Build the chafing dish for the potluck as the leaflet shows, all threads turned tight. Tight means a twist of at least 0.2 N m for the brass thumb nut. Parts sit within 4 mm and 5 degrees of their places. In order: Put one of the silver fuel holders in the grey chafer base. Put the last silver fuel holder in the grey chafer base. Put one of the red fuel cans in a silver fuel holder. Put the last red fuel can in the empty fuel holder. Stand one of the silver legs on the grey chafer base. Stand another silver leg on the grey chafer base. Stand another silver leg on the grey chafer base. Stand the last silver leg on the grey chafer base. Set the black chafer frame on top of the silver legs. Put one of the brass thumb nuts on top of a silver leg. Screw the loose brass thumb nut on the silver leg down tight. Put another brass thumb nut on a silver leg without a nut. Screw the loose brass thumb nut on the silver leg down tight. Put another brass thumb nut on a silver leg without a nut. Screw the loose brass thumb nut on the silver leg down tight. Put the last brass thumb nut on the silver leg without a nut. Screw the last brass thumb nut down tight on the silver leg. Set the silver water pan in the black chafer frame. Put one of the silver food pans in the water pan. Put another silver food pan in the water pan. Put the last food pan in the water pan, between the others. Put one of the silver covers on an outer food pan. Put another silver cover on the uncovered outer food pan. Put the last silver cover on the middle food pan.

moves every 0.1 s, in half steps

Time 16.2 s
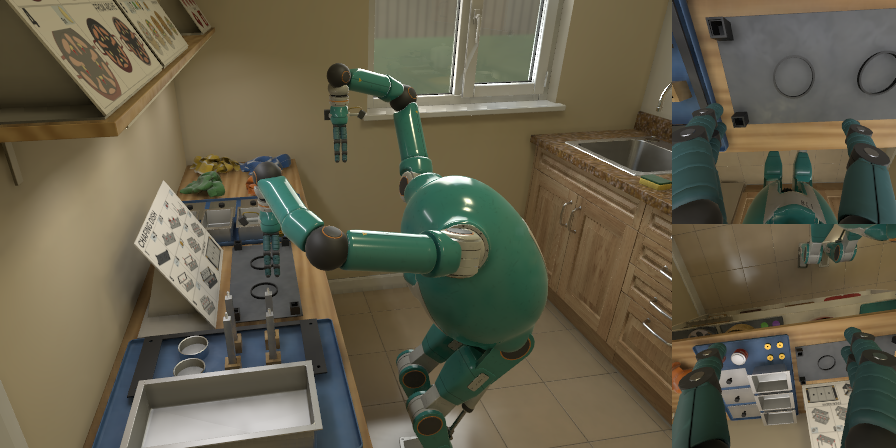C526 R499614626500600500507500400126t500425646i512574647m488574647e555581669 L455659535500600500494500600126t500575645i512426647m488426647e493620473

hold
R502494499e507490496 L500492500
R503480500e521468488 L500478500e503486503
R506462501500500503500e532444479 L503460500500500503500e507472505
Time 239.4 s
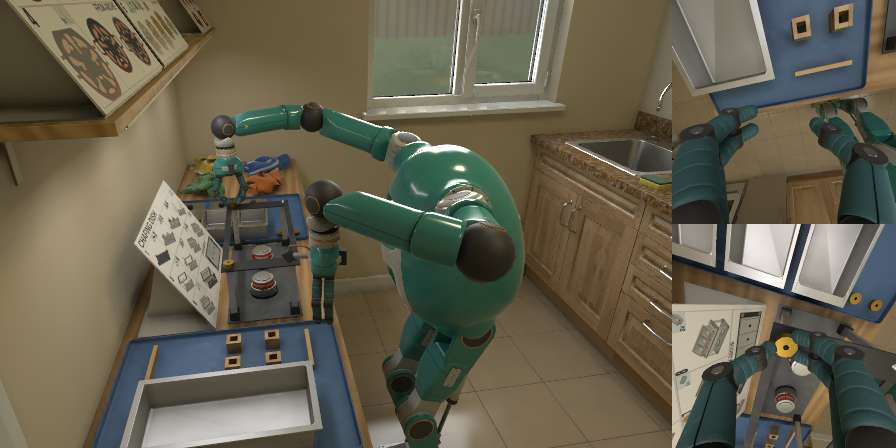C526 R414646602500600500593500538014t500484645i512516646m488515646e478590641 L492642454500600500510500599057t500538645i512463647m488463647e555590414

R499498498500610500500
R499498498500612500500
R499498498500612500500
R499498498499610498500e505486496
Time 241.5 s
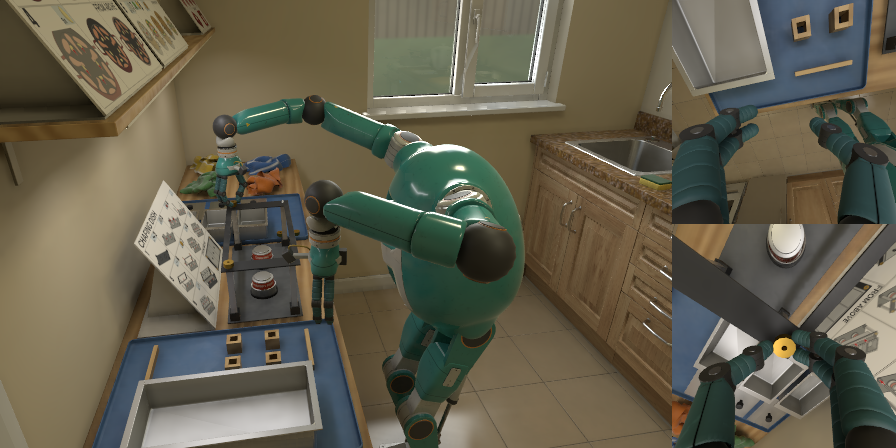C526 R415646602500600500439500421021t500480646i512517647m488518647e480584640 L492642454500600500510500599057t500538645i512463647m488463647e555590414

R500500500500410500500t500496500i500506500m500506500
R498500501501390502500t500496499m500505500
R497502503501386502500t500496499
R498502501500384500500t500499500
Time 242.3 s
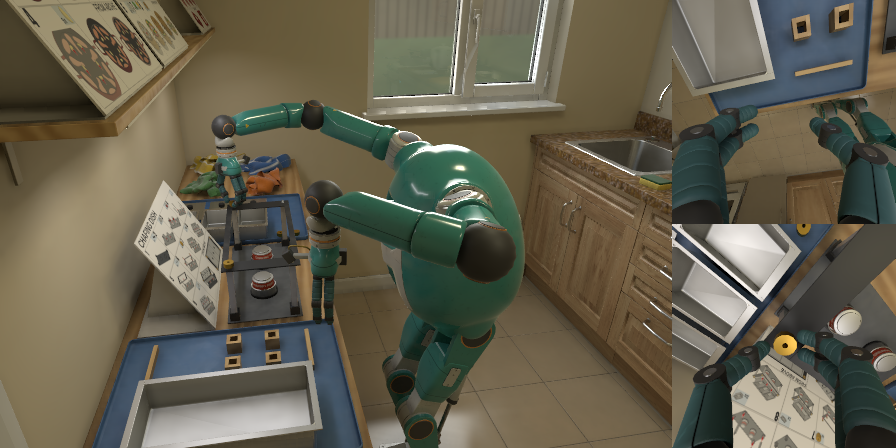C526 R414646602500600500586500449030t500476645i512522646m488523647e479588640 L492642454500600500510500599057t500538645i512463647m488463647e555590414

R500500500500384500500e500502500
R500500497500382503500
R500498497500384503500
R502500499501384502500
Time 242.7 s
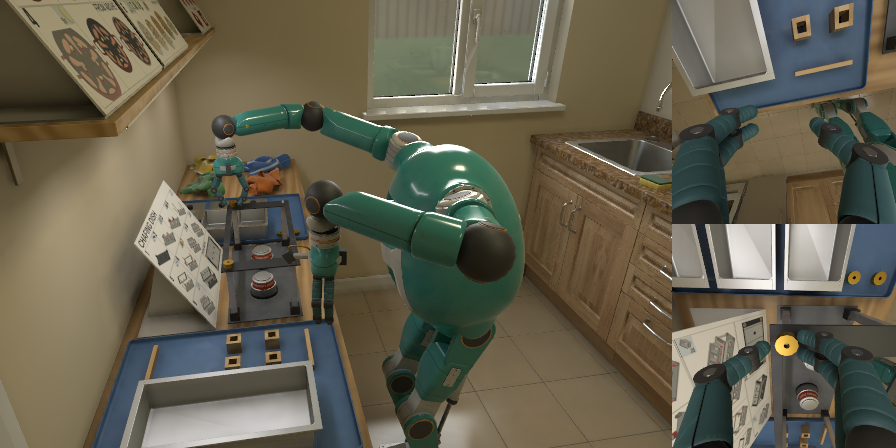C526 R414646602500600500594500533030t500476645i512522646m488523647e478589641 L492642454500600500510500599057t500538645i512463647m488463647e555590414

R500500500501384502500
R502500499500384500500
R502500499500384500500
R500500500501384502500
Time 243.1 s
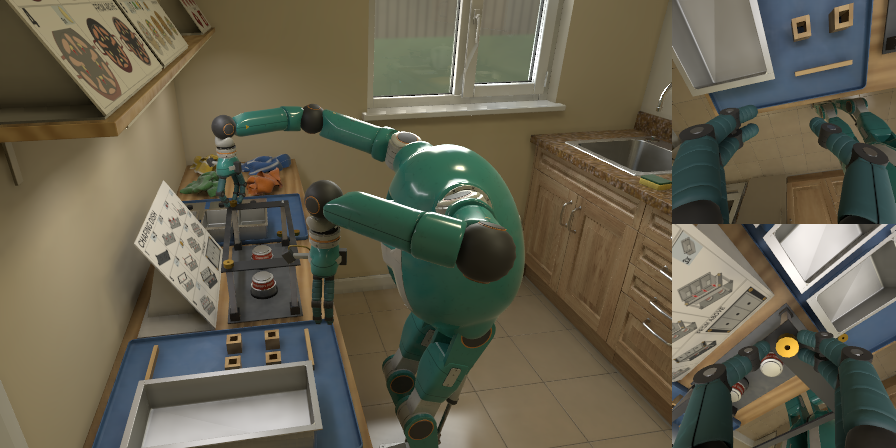C526 R414646602500600500536500593030t500476645i512522646m488523647e478591641 L492642454500600500510500599057t500538645i512463647m488463647e555590414

R502500499501384502500e500500500
R502500499500382500500
R501500502500384500500
R501502502500384500500
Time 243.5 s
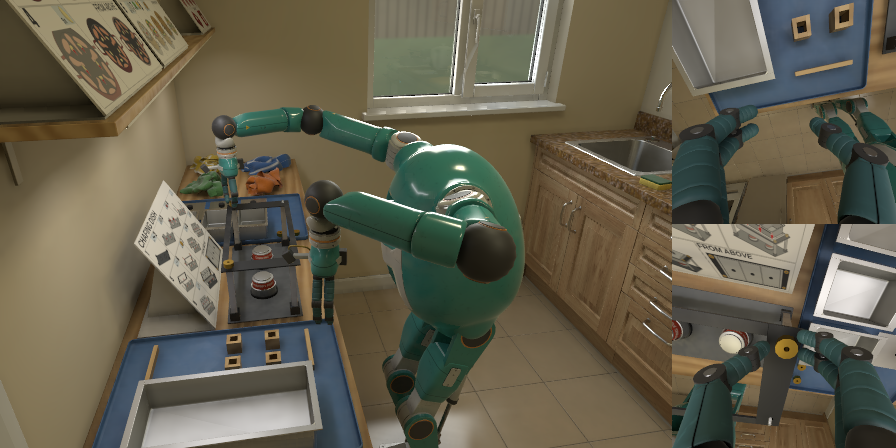C526 R415646602500600500451500587030t500476645i512522646m488523647e478592641 L492642454500600500510500599057t500538645i512463647m488463647e555590414

R501500502500384503500
R501500502500384503500
R501500502500384500500
R501500502500384500500e500500500
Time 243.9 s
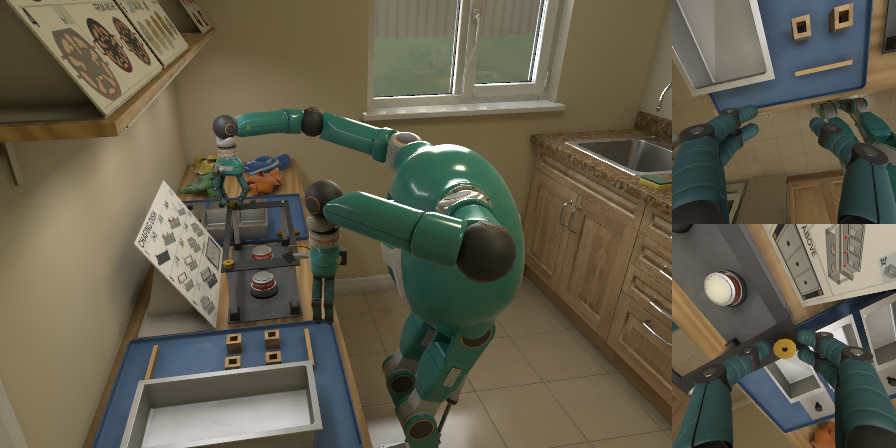C526 R415646602500600500402500519030t500476645i512522646m488523647e478594642 L492642454500600500510500599057t500538645i512463647m488463647e555590414

R500500500501392502500
R498498501501432502500
R500502500500476500500
hold
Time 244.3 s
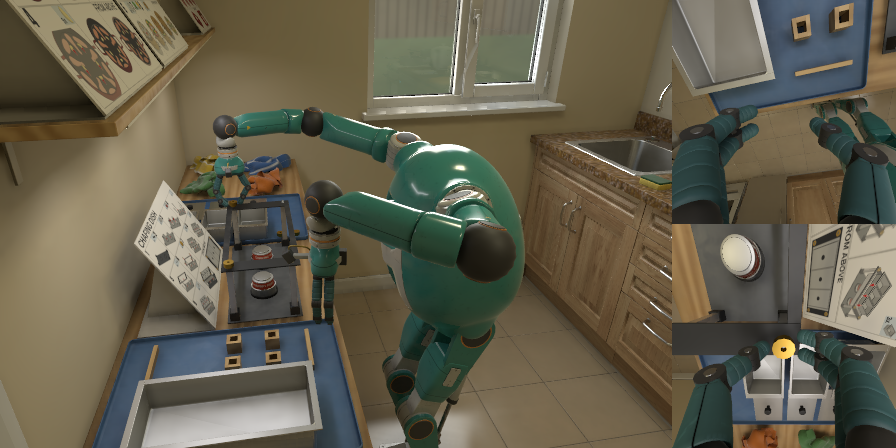C526 R415646602499600500403499478030t500476645i512522646m488523647e478594642 L492642454500600500510500599057t500538645i512463647m488463647e555590414

R500500500
Rt500504500i500496500m500496500
R501498502t500505500i500495500m500495500
R503500503t500505500m500495500
R501500502500502500500t500505500i500495500m500495500
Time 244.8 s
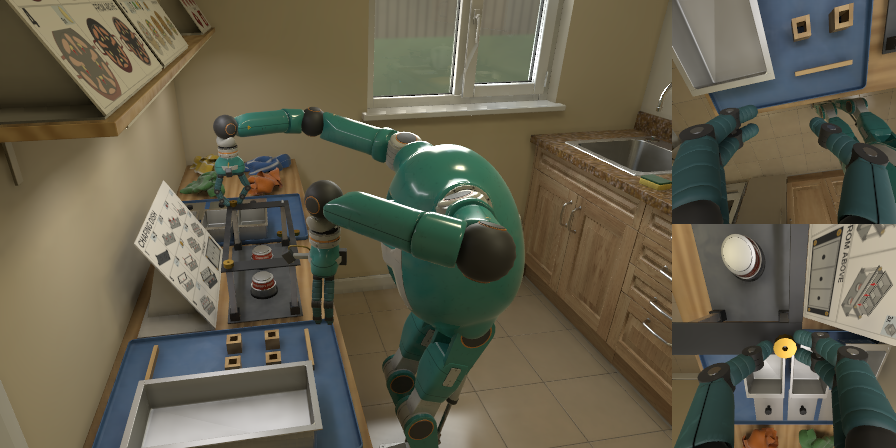C526 R415646602499600500402499478021t500480646i512518646m488519647e478594643 L492642454500600500510500599057t500538645i512463647m488463647e555590414

Rt500505500i500495500m500495500
R498500501500502500500t500499500i500495500m500499500
R500500500500510500500t500502499i500499499m500498499
R500500500500548500500t500513494i500492496m500490496
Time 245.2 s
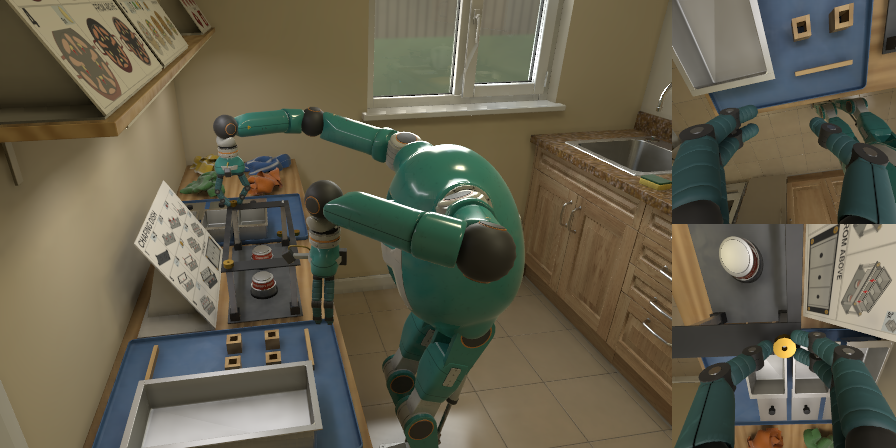C526 R415646602499600500401499486019t500480646i512516647m488518647e478594643 L492642454500600500510500599057t500538645i512463647m488463647e555590414

R502500499500588497500t500525489i500485493m500482493
R502500499499608498500t500523490
R500500497500614500500t500521491
R499498498500614500500t500522489i500483493m500480492
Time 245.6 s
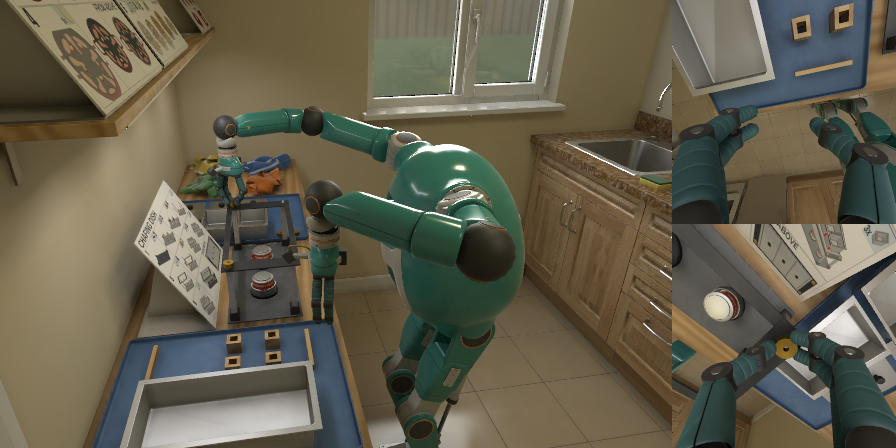C526 R415646602500600500421500562015t500484645i512515646m488517646e478593643 L492642454500600500510500599057t500538645i512463647m488463647e555590414

R497498497499616498500t500525487i500481492m500478490e501488494
R499500496499616498500t500528485i500479491m500476489
R499500496499616498500
R499498496500616500500t500527485
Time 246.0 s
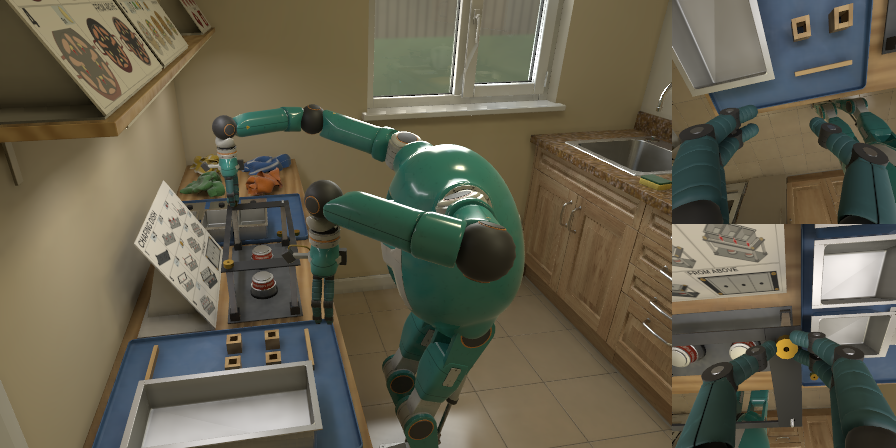C526 R415647602500600500497500600014t500484645i512514646m488517646e478591642 L492642454500600500510500599057t500538645i512463647m488463647e555590414

R499498496500616500500
R499498496499614498500
R499498496499612498500
R499498496499604498500
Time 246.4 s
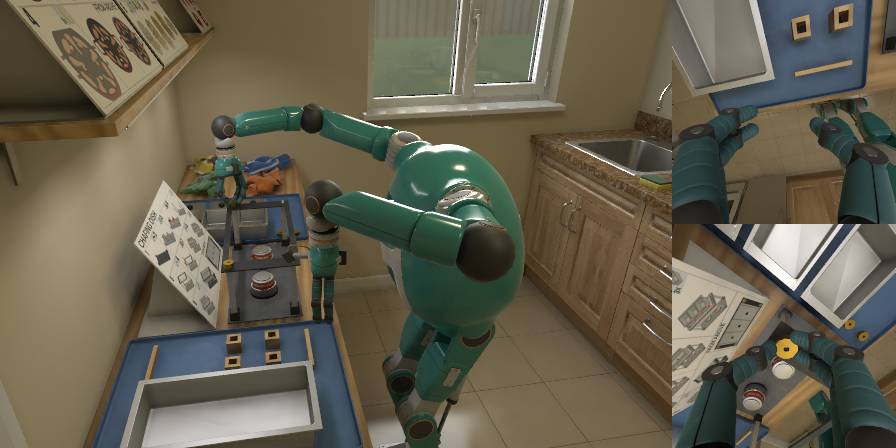C526 R414647602500600501573499569014t500484644i512514646m488517646e478591641 L492642454500600500510500599057t500538645i512463647m488463647e555590414

R499498496498596501500e500488497
R499498496498586501500
R499498496499576498500
R498498494499568498500
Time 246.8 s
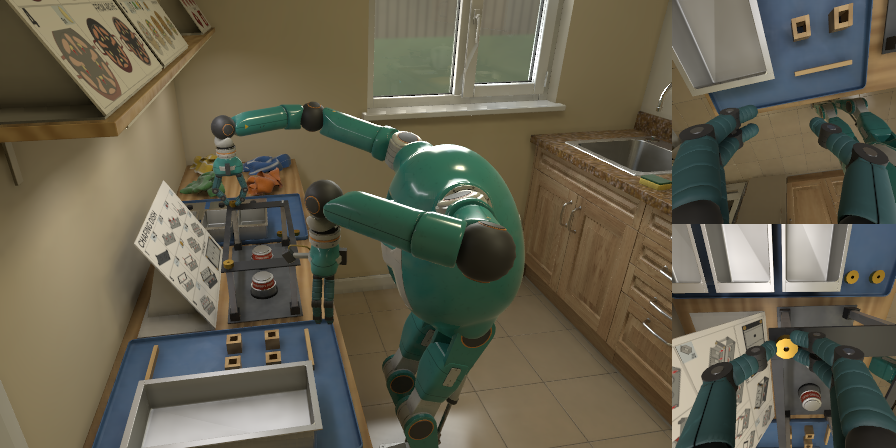C526 R414647603501600500599499513014t500484644i512514646m488517646e478589640 L492642454500600500510500599057t500538645i512463647m488463647e555590414

R498498494500562500500
R498498494498556501500
R498498494498550501500
R498498494498544501500
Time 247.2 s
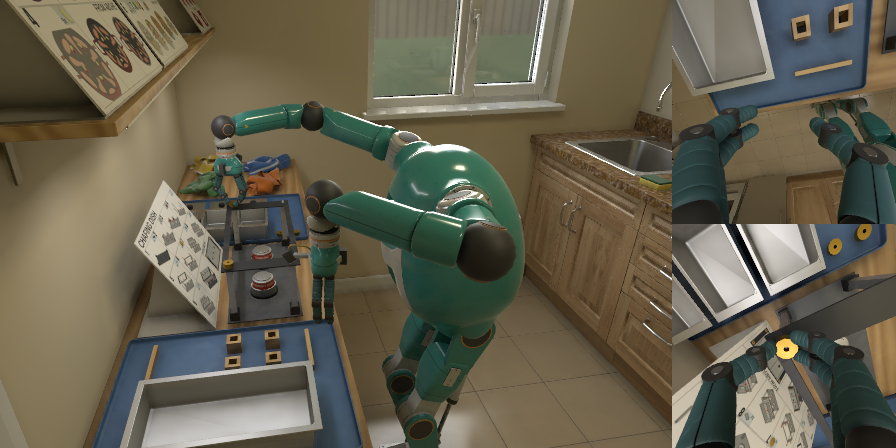C526 R414647603501600500596499473014t500484644i512514646m488517646e478589640 L492642454500600500510501599057t500538645i512463647m488463647e555590414

R498498494498540501500
R498498494500536500500
R498498494500534500500
R498498494498526501500
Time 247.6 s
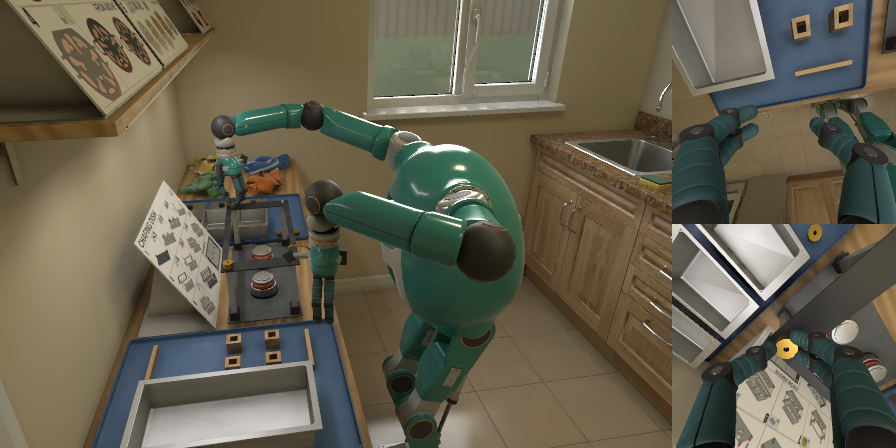C526 R414647603501600500586499449014t500484644i512514646m488517646e478588640 L492642454500600500510500599057t500538645i512463647m488463647e555590414

R498498494498518501500
R496498493500514503500
R496498493500512503500
R498498494500512500500
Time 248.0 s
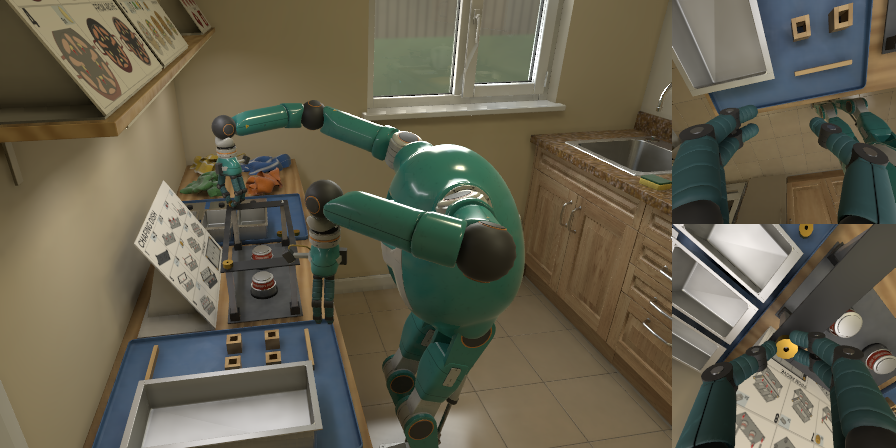C526 R414647603500600500580500440014t500484644i512514646m488517646e479588641 L492642454500600500510500599057t500538645i512463647m488463647e555590414

R499500498500500500500
hold
hold
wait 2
R497500497500502500500
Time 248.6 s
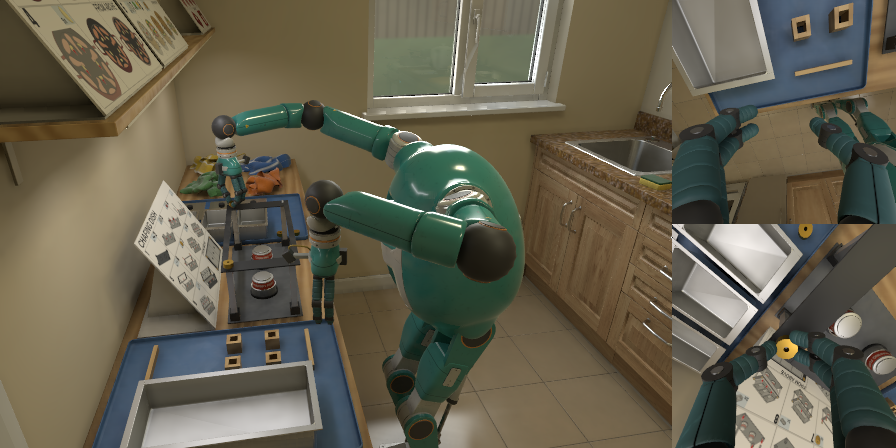C526 R414647603501600500581500441014t500484644i512514646m488517646e479588641 L492642454500600500510500599057t500538645i512463647m488463647e555590414

R495500494500510503500t500526486m500475488
R492498491500520503500
R494498492498526501500
R494498492498526501500
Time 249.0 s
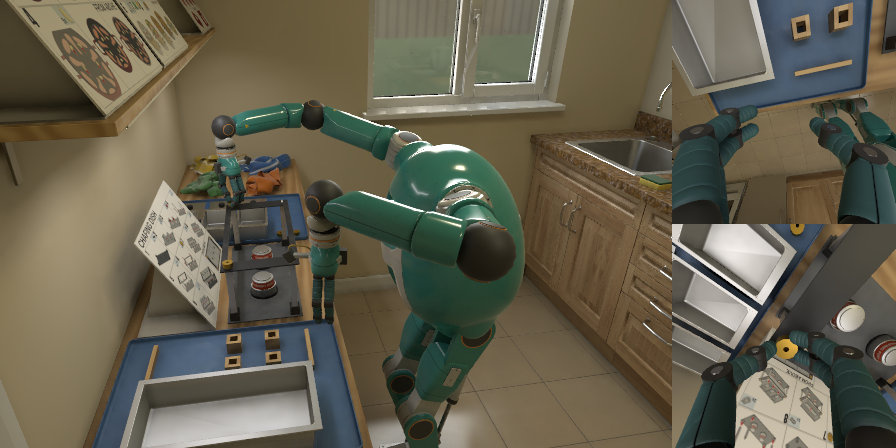C526 R414647603500600500573500431014t500484644i512514646m488517646e478588640 L492642454500600500510501599057t500538645i512463647m488463647e555590414

R495498494501520502500
R495498494501512502500
R495498494498510501500
R495498494498510501500
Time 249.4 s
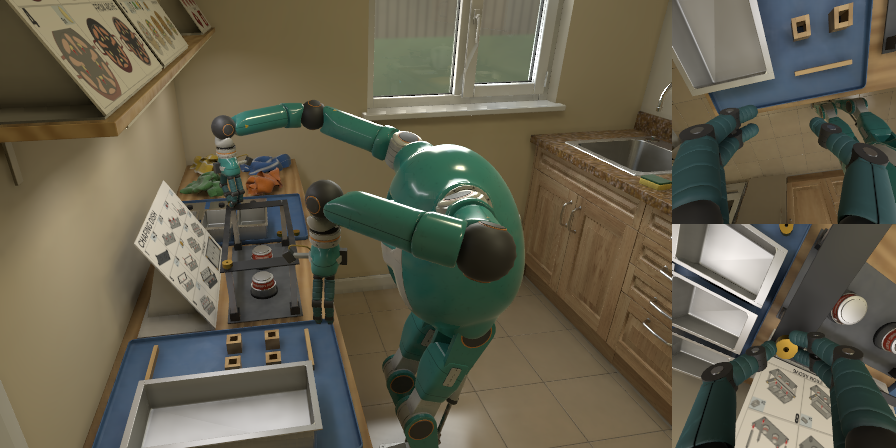C526 R414647603500600501565500424014t500484644i512514646m488517646e478588640 L492642454500600500510500599057t500538645i512463647m488463647e555590414

R494498492498510501500
R494498492500508503500
R495498494500506503500
hold
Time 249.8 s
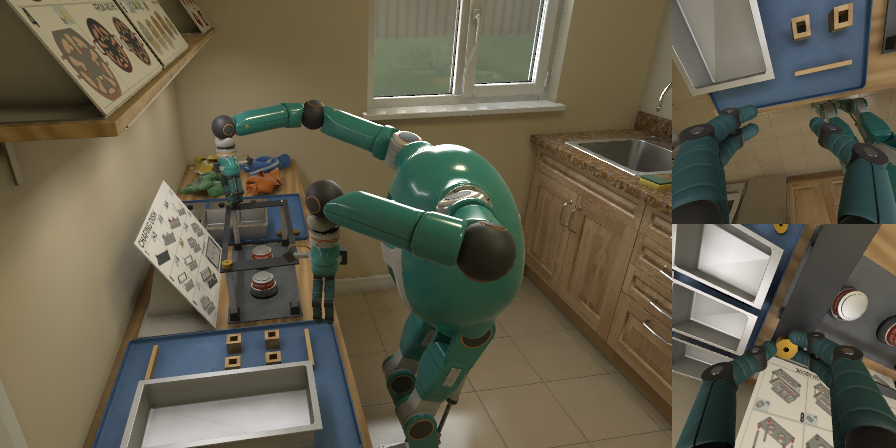C526 R414647603500600501560500420014t500484644i512513646m488517646e479588640 L492642454500600500510501599057t500538645i512463647m488463647e555590414

R499500498500500500500
hold
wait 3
R499500498500500500500
hold
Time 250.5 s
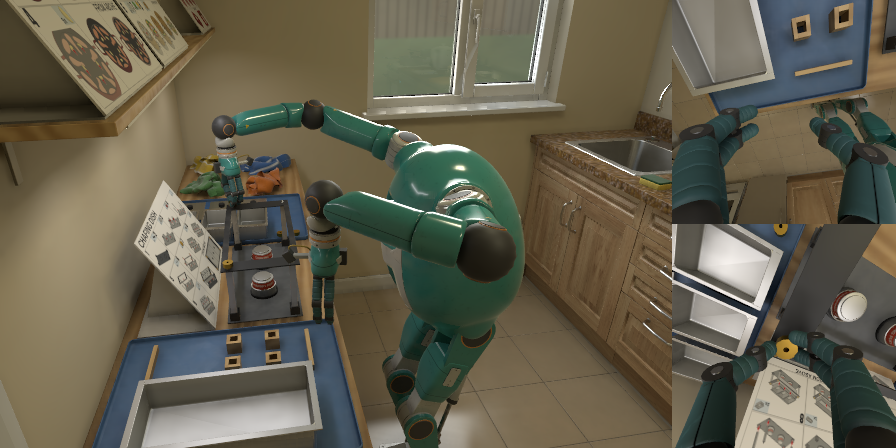C526 R415647603501600501561500421014t500484644i512513646m488517646e479587641 L492642454500600500510500599057t500538645i512463647m488463647e555590414

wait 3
Rt500514494i500490496m500486495
R496500498t500499500i500499500m500499500
Rt500499500i500501500m500501500
R496500498t500498500i500503500m500502500
Rt500497500i500504500m500503500
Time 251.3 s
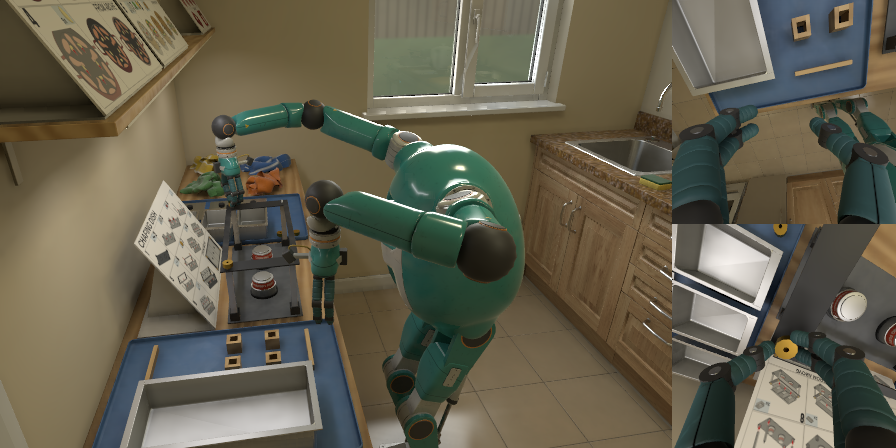C526 R414647603501600501561500420019t500481645i512516646m488520647e479587640 L492642454500600500510500599057t500538645i512463647m488463647e555590414

Rt500495500i500507500m500505500
Rt500495500i500508500
Ri500507500m500502500
Ri500504501
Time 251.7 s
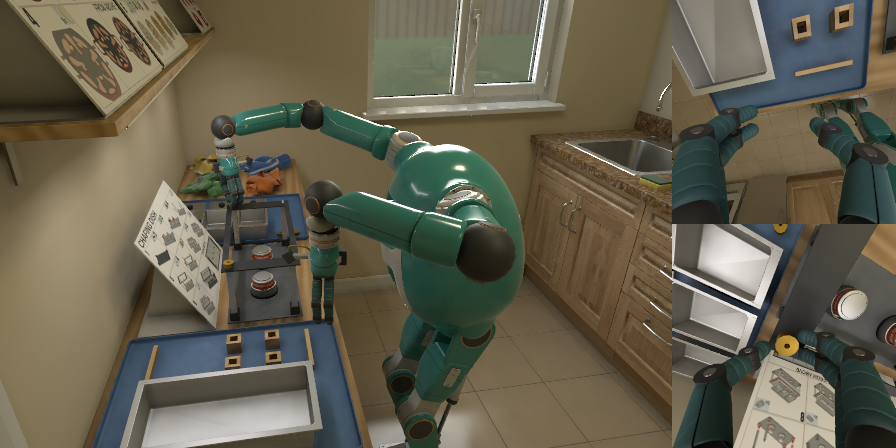C526 R414647603500600501561500420031t500476645i512524646m488524647e478588640 L492642454500600500510500599057t500538645i512463647m488463647e555590414

Ri500500501
hold
R500500500
R500490500
R500474500t500499501
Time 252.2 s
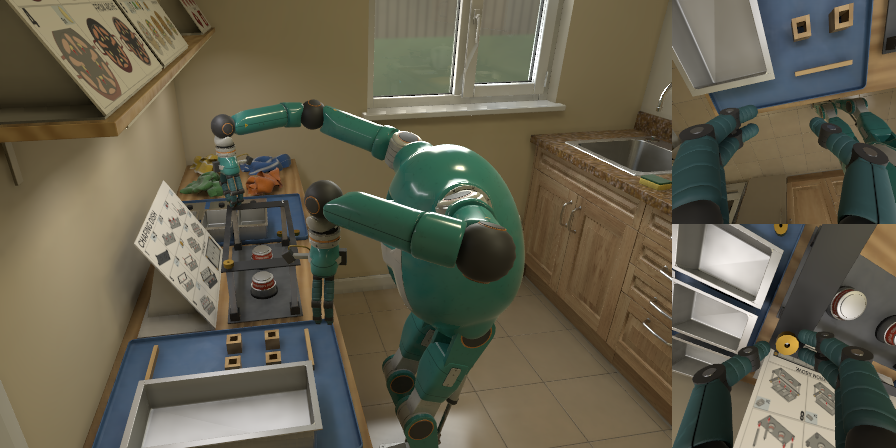C526 R414645603501600501561500421030t500476645i512524647m488523647e478587640 L492642454500600500510500599057t500538645i512463647m488463647e555590414

R508456504500492500500
R519444510500478500500
R534450519498460501500
R550470526500442500500
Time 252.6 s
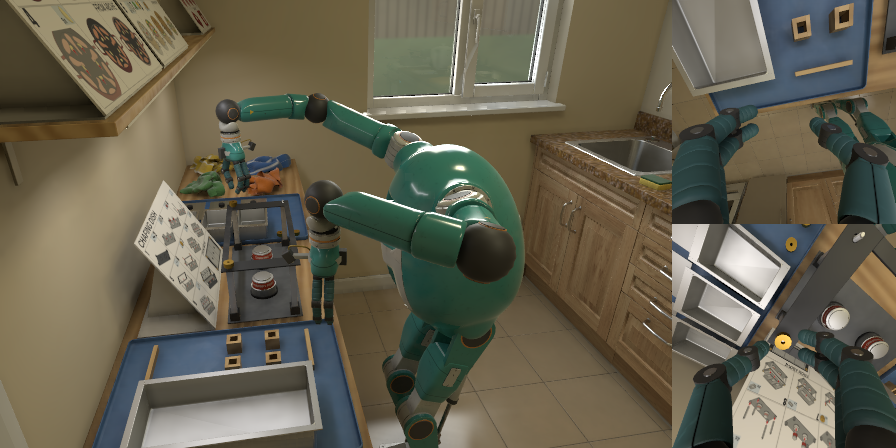C526 R419635606500600500577500436031t500475646i512524647m488523647e482583644 L492642454500600500510500599057t500538645i512463647m488463647e555590414

R559490534501430502500
R560502536500426500500
R561510533500426500500
R561516533500426500500
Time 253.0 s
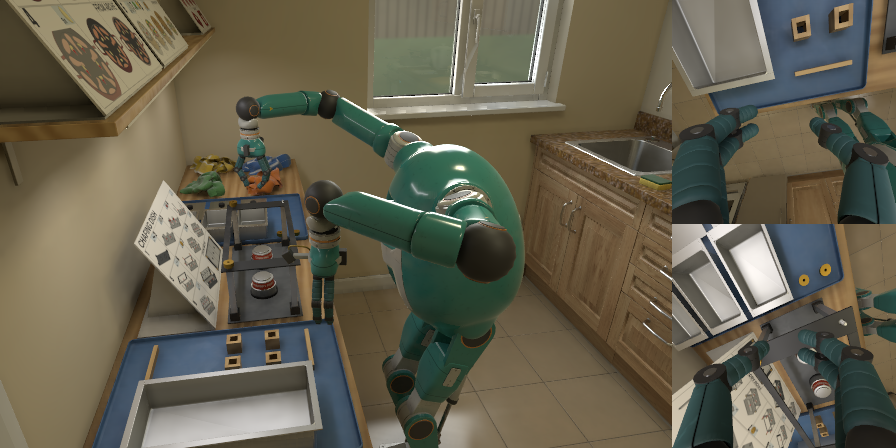C526 R433636613499600500599501486031t500475646i512524647m488523647e491583657 L492642454500600500510500599057t500538645i512463647m488463647e555590414

R561524533500426500500
R561530533499426498500e546506547
R559536534500428497500e548504543
R558538533500428500500
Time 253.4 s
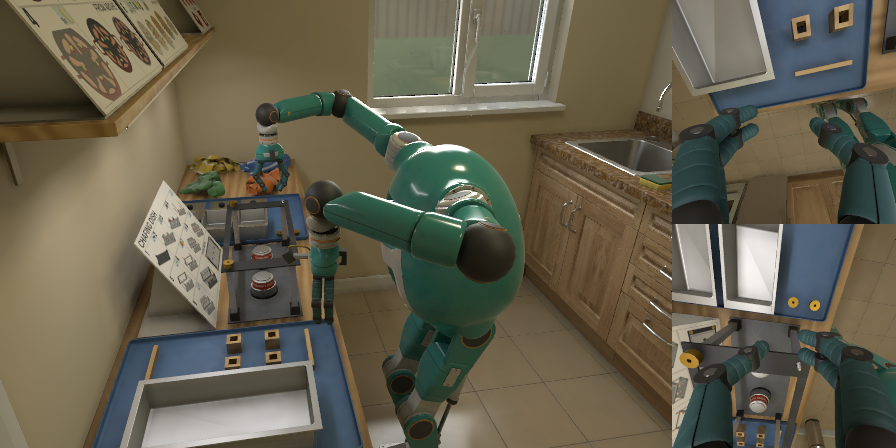C526 R446642621500600500592500540031t500475646i512524647m488523647e501585668 L492642454500600500510500599057t500538645i512463647m488463647e555590414

R557538531500430500500
R551538528502438499500
R543534524500446500500
R536530519500454500500
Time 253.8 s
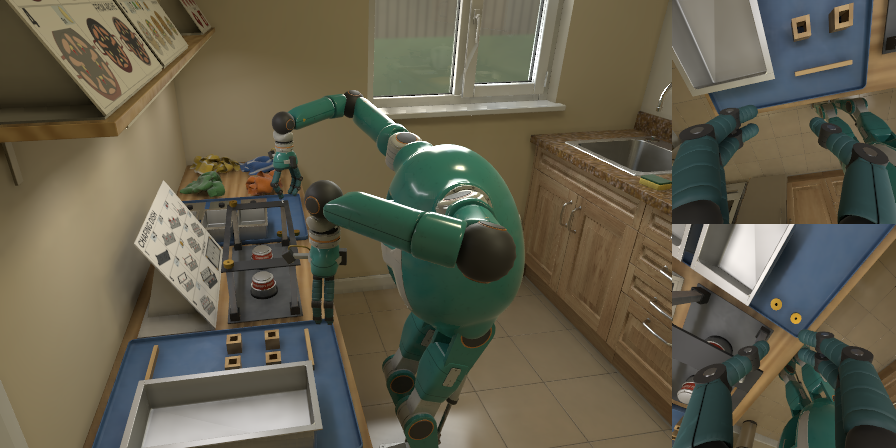C526 R456650626499600500565501576031t500475646i512524647m488523647e511587676 L492642454500600500510500599057t500538645i512463647m488463647e555590414

R530524517500464500500
R521518513500474500500
R514510507500484500500
R507504502500492497500
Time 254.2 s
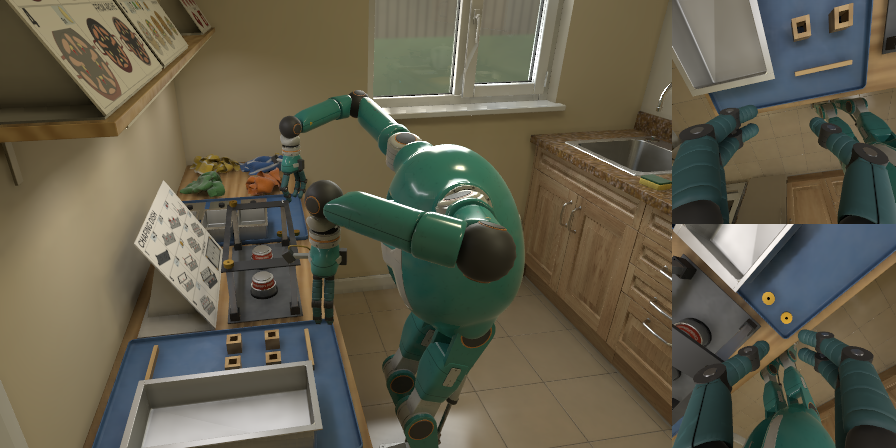C526 R461654629500600500551500586031t500475646i512524647m488523647e516587678 L492642454500600500510500599057t500538645i512463647m488463647e555590414

hold
R498500501500500500500
hold
R500500500
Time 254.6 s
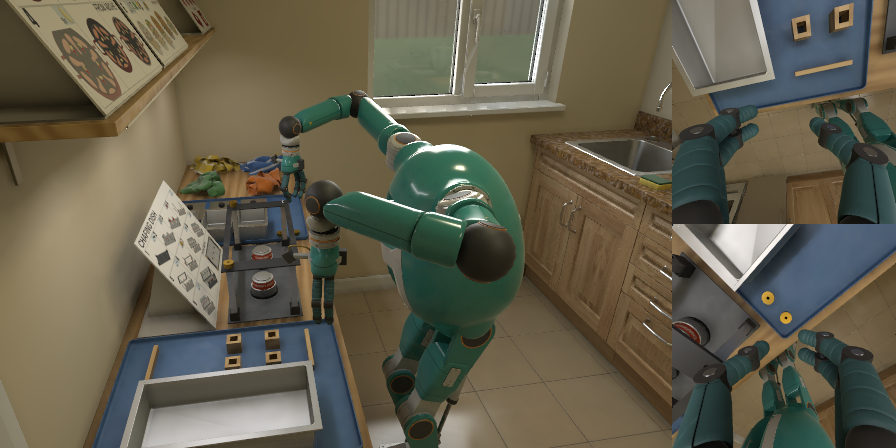C526 R461654629500600500550500587031t500475646i512524647m488523647e516587678 L492642454500600500510500599057t500538645i512463647m488463647e555590414

R498508501
R495520504
R495536504
R497550500
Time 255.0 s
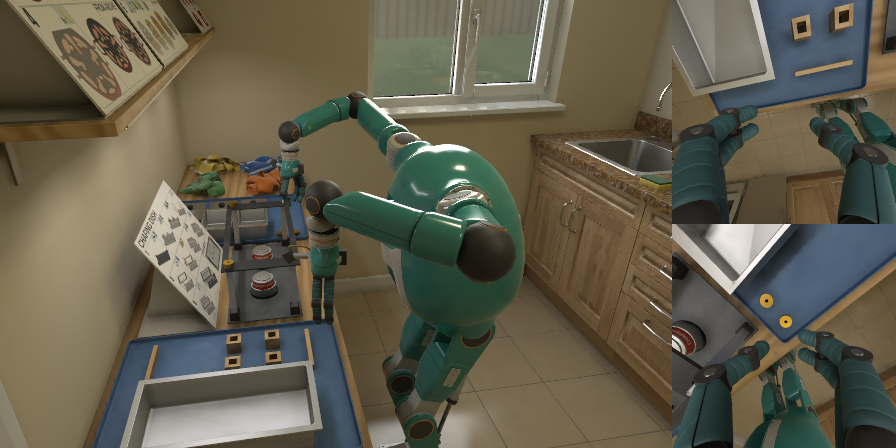C526 R460659629500600500550500586031t500475646i512524647m488523647e515588678 L492642454500600500510500599057t500538645i512463647m488463647e555590414

R499560498
R500562500
R501558502
R500550500
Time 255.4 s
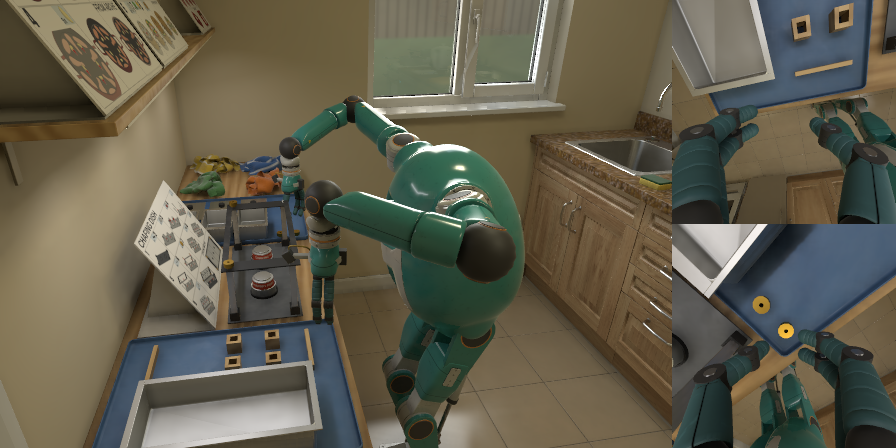C526 R460672629500600500550500587031t500475646i512524647m488523647e513592678 L492642454500600500510500599057t500538645i512463647m488463647e555590414

R500540500e488504495
R500532500
R500520500
R500508500
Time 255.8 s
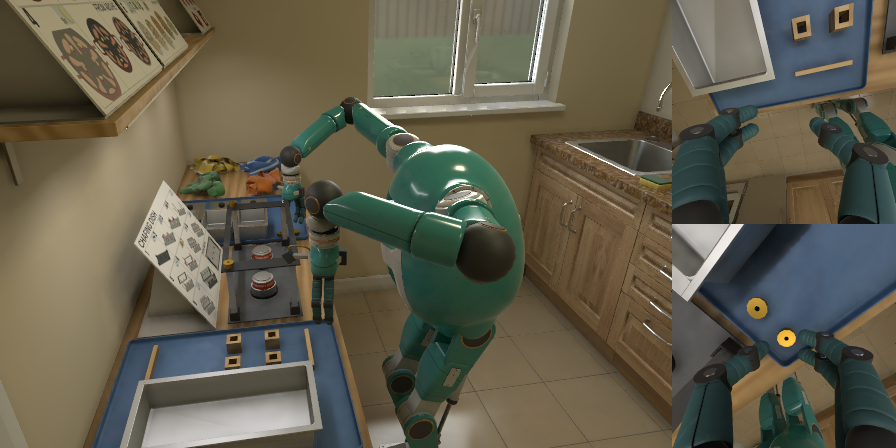C526 R460678629500600500550500586031t500475646i512524647m488523647e511593677 L492642454500600500510500599057t500538645i512463647m488463647e555590414

hold
hold
hold
R500512500
R500524500
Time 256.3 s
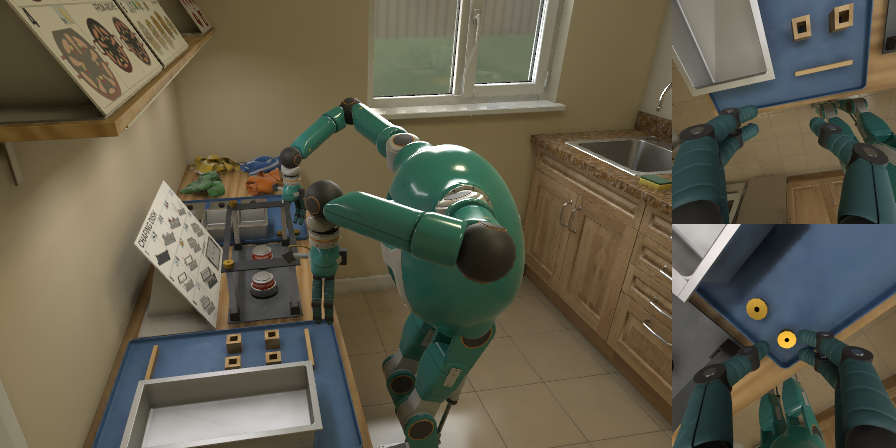C526 R460680629500600500550500587031t500475646i512524647m488523647e511593677 L492642454500600500510500599057t500538645i512463647m488463647e555590414

R502530499
R502530499
R501524502
R500516500
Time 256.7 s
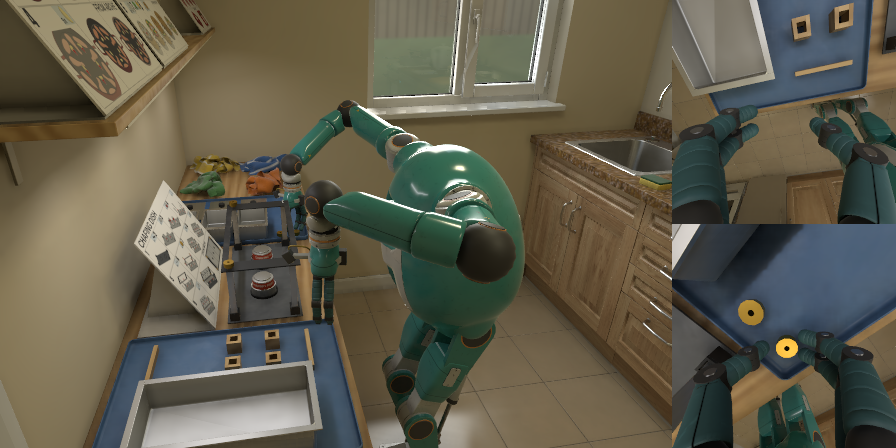C526 R460685629500600500550500587031t500475646i512524647m488523647e509595677 L492642454500600500510500599057t500538645i512463647m488463647e555590414

R500510500
hold
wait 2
Rt500506500i500494500m500494500
hold
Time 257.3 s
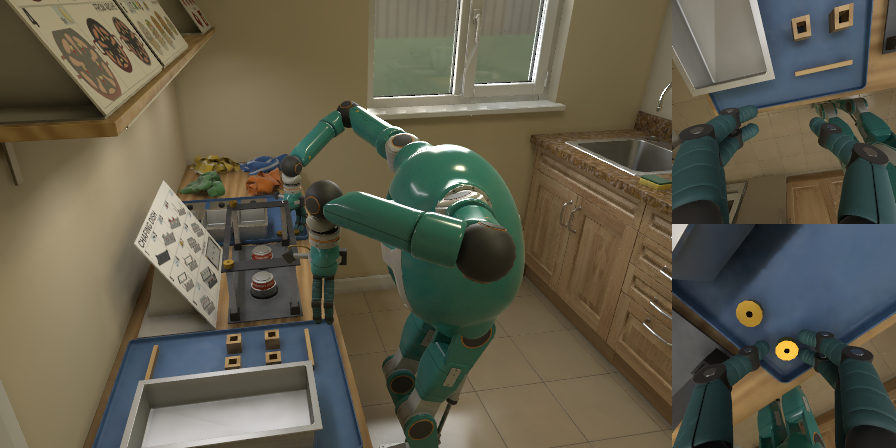C526 R460686629500600500550500587030t500476646i512523647m488523647e508596677 L492642454500600500510500599057t500538645i512463647m488463647e555590414

Rt500506500i500494500m500494500
Rt500506500i500494500m500494500
Rt500503499i500497499m500497499
Rt500506497i500496498m500495498
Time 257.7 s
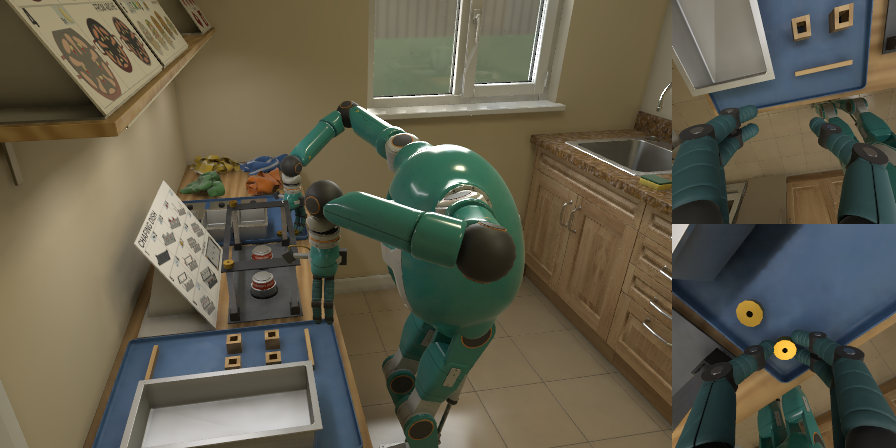C526 R460686629500600500550500587019t500481646i512516647m488519648e508596677 L492642454500600500510500599057t500538645i512463647m488463647e555590414

Rt500508497i500496498m500493497
Rt500507497
R500490500t500508497i500496499m500491497
R500474500
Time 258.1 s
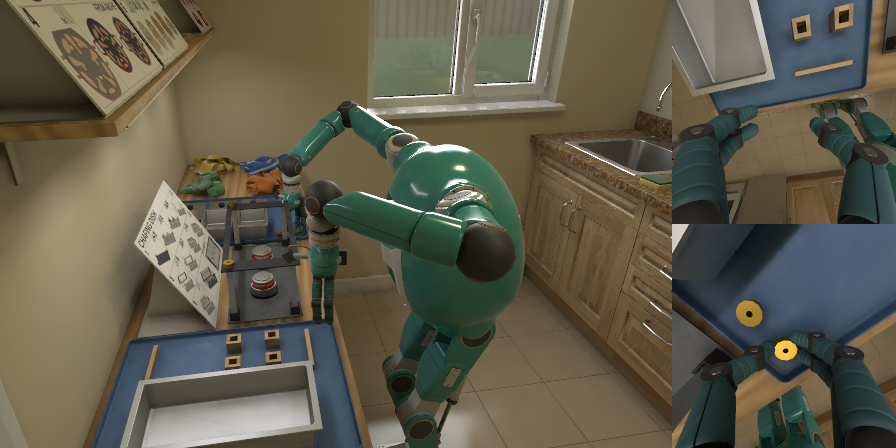C526 R460686629500600500550500587017t500483645i512514646m488519647e509596677 L492642454500600500510500599057t500538645i512463647m488463647e555590414

R500452500t500507498
R502432499
R500412500
R500400500
